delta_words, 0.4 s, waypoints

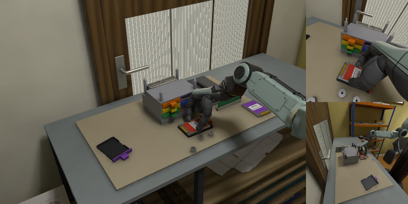R 111 620 845, -34 93 -17, -47 -1 89, 27, tips 20 24 149, 20 85 150, 8 54 76, -13 51 68. Base. Camera 654, -3 53 85, 100 6 0

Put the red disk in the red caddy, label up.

R up 9 near 1 tipaway 0 open 30t500480499i500523500m500499513r500497511 B500500500
